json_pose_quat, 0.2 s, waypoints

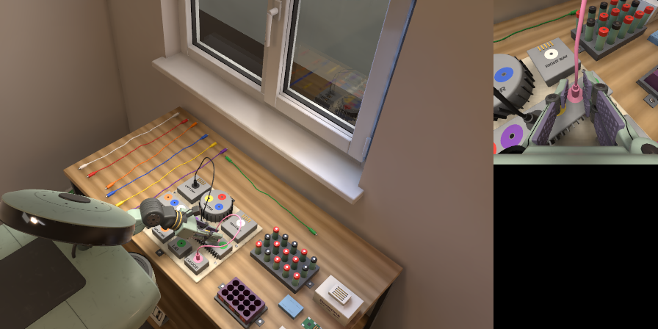R 606 93 855, 65 -46 -61, -58 -82 0, 23. Base. Camera -35 -614 2170, 52 47 -71, 70 -71 4
{"arm": {"position": [0.606, 0.093, 0.855], "rotation": [0.133, 0.856, -0.272, 0.420], "gripper": 0.023}, "base": [0.000, 0.000, 0.000]}

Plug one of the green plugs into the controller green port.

{"arm": {"position": [0.601, 0.097, 0.863], "rotation": [0.133, 0.855, -0.272, 0.420], "gripper": 0.028}}
